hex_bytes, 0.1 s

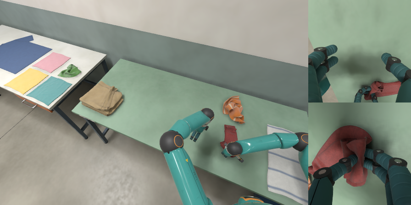R 493 961 295, 32 92 24, -74 40 -54, 7, tips 0 -12 145, 12 13 146, -12 12 146. L 272 870 380, 0 100 -1, 57 1 82, 79, tips 0 49 145, 12 -47 147, -12 -48 147. Base. Camera 1786, -1 81 59, 100 1 0

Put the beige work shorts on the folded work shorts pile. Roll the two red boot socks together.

7F18057F7800800800FFF80080080080080080080080080D8008008008008008005DD800800800800800800800800800800800800
